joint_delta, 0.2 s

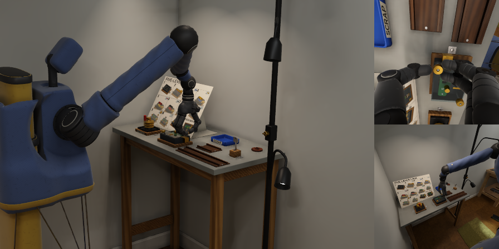R joints 136 22 -131 109 -57 32 -11, 722 -92 915, 1 0 -100, -100 -6 -1, 18, tips 0 -21 158, 15 20 160, -15 20 160. Torso joints 466. Base. Camera -837 -2288 1658, 56 79 -25, 82 -57 1

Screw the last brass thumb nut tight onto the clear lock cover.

R520486471505536506269501t500500500i500500500m500500500 B500500500
